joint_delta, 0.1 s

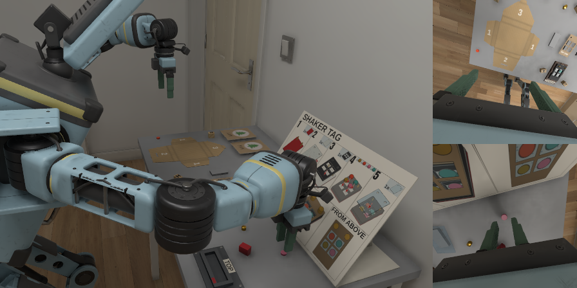R joints 118 53 -92 78 89 -85 29, 590 -395 43, 1 1 -100, -6 -100 -1, 28. L joints 152 49 -99 106 -66 98 -122, 467 243 256, 0 0 -100, 0 -100 0, 110. Torso joints 357. Base. Camera 157 -934 622, 36 83 -43, 92 -39 4

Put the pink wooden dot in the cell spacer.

R485496499495494514500500
